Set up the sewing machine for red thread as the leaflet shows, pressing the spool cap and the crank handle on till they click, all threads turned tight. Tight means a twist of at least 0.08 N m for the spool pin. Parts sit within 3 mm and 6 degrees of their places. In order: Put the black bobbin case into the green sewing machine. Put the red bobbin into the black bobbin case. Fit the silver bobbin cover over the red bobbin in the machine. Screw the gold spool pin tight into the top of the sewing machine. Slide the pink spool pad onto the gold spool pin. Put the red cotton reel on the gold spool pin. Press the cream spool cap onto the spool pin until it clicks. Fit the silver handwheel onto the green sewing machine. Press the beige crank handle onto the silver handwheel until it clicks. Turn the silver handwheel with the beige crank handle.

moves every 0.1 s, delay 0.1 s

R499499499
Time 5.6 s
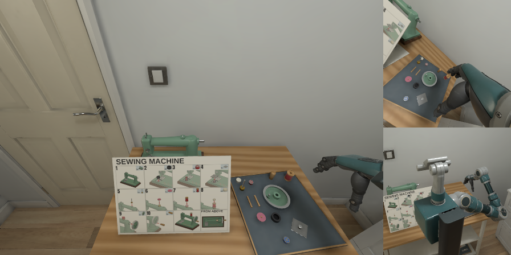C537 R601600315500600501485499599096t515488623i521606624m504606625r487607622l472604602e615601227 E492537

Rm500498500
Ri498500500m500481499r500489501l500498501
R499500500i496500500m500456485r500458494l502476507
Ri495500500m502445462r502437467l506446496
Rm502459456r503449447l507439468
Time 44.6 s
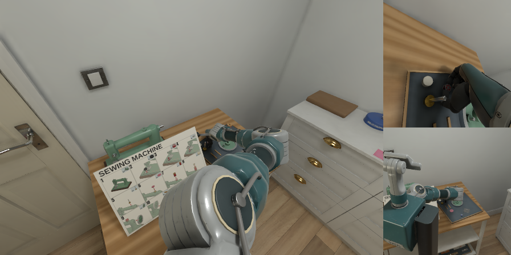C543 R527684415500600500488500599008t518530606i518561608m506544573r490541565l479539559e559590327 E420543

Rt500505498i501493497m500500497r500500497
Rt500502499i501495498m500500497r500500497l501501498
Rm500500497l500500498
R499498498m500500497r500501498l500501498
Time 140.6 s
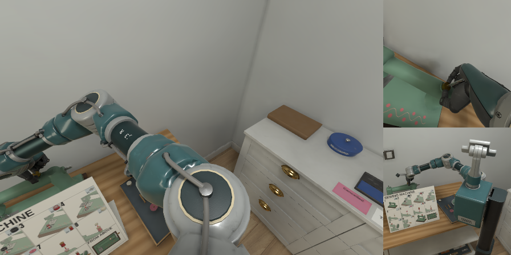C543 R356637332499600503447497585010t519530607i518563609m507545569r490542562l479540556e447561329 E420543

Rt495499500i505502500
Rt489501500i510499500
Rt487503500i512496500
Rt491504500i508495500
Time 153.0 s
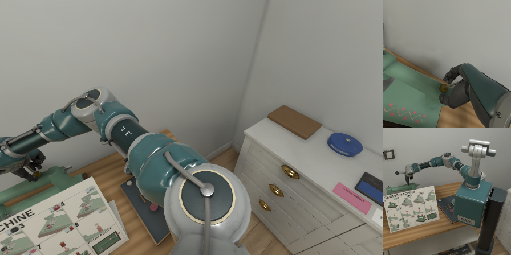C543 R356633331499600501447499585035t515523624i524572625m506574625r490540565l479539559e448560329 E420543

R500499498t499497501i501500500m500499500r500500501l500500501
R500499498m500500501
R500499498499500500500m500501501
hold
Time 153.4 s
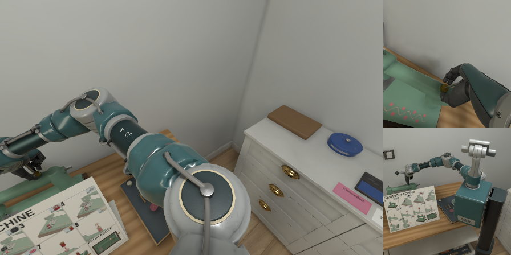C543 R355633331500600501447499585027t515527624i524568625m506569625r490540566l478539559e447560329 E420543

hold
Rt500502500i500499500m500497499
Rt500505500i500496500m500494499
Rt500505500m500495500
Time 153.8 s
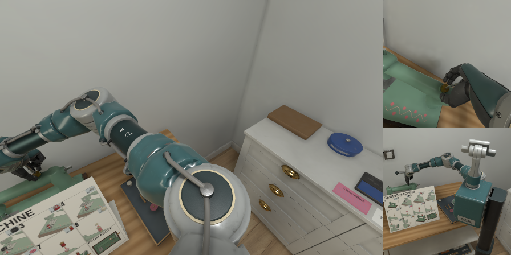C543 R355633331500600500447500585028t515526624i524569625m506568625r490540566l478539560e447560329 E420543

Rt500505500i500496500m500496500
Rt500504500i500496500m500496500
Rt500504500i500496500m500495500
Rt500499500i499496500m501500500
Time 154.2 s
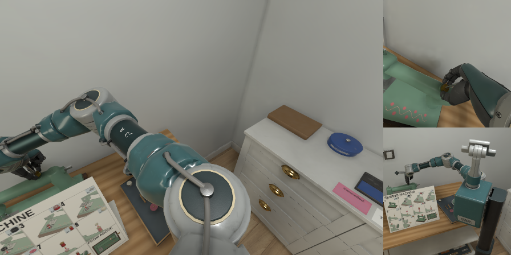C543 R355633331500600500447500585018t515530625i524564625m506563625r490540566l478539560e447560329 E420543

Ri499496501m500501500
Ri500498500
Rt501513497i499496498m499493498r500500499l501500499
Rt502523493i499492496m499489496r500500497l501500497
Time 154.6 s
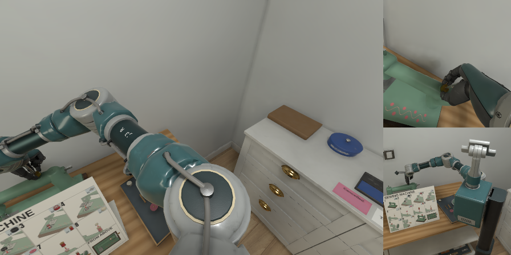C543 R355633331500600500447500585019t515529625i524561626m506564626r490540566l478539560e447560329 E420543

Rt501517495i499494498m500492497
Rt501517494i499493497m500491496r500500497l501500497
Rt502520493i498491497m500490496r500500497l501500497
Rt502522492i498490496m500489495r500500497
Ri498490497r500500497l500500498
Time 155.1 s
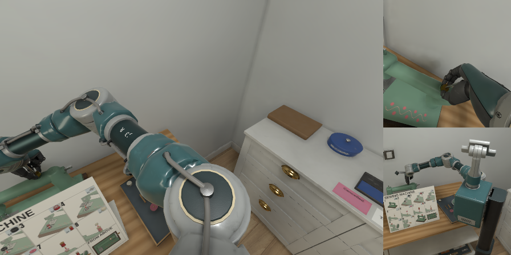C543 R355633330500600500447500585014t515532624i524561625m506562625r490540562l479539556e447560329 E420543

Rt502523491m500489495r500500497l500500498
Rm499488495l500500498
Rt502524491r500501498l500501498
R501499499500502500500t502525491i498489496
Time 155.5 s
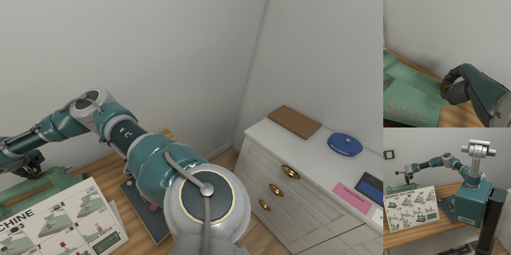C543 R355633331500600500447500585014t515532624i524560625m506562625r490540559l479539553e447560329 E420543

R501499499500506500500t502525490r499501498
R501499499500510500500m500487494r499501499l500501499
R501499499501512500500t503526490i498488496
R501499499501512500500t504528488i497488495m500486493r500502499l500501499
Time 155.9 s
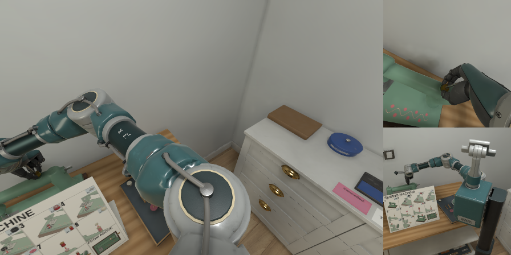C543 R355633330500600500454501589013t514533624i524560625m505561625r490541557l479541552e446560327 E420543

R501498499500511500500t505530487i497487495m500485493
R501498499500509500500
R502499499500505500500t507530487i498488495
R502499499500499500500
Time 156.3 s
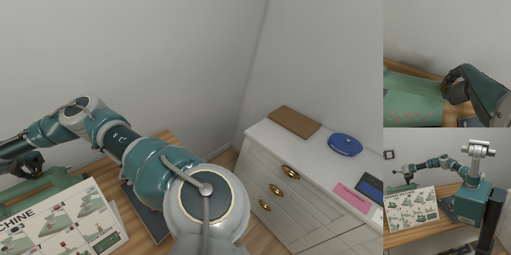C543 R355633330500600500468500595013t511533624i524559625m506562625r490543556l478542551e443561324 E420543

R502499499500497500500
Rt509529487m499483492
hold
hold
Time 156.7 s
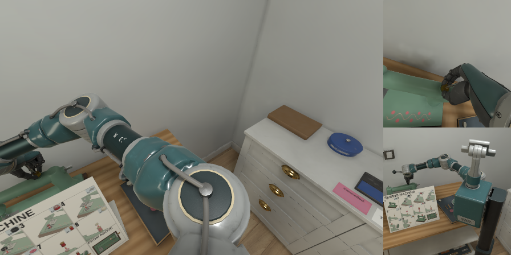C543 R355633330500600500467500594013t513533624i524559625m507562625r490543556l478542551e443561324 E420543

Rt505522492i498491497m499488495
Rt501506498i499498499m499496498
Rt499499500i500501500m500501500
Rt499499500i500501500m500501500
Rt499499500i500502500m500502500
Rt500499500i500502500m500502500
Rt500494500i500507500m500506500r500499502l500499501
Rt501490500i499511500m500507500l500499503
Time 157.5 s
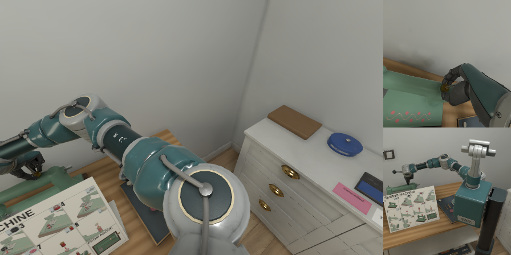C543 R355633330500600500467500594019t513530624i525562625m507565626r490543556l478542551e443561324 E420543

Rt502493500i499508501r500498506l500499503
Ri499503501r500499504l501499506
Rt501500500l500500504
Rr500500502l500500503
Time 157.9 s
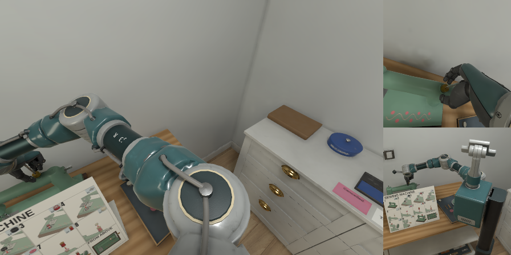C543 R355633330500600500467500594035t514522624i524572625m507571626r490541560l478540554e443561324 E420543

Rr500500502l500500502
Rr500500502
Rr500500502
Ri500498500m499499500r500499503l501499501
R501499499500497500500t501505499i500496499m499497499r500500502
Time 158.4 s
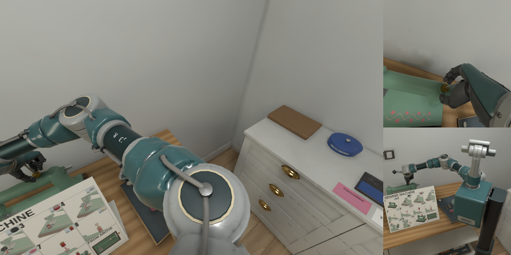C543 R355633330500600500467500594035t514522624i523571626m507572626r490541564l478540559e443561324 E420543

R501498499500494500500t501502500i500499500m500498500r500500501
R501498499500490500500t501506499i500497499m500497499
R501499498500487500500t500498500i500501500m500501500
R502499499500486501500t500499500m500500501
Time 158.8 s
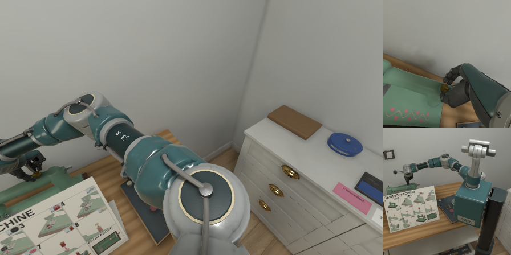C543 R355633330501600500457501590027t515526624i523568625m506569625r490540566l479539559e445561326 E420543

R501499499500486501500m500500501
R501499499500488500500
R501499498500490500500
R501499498500494501500
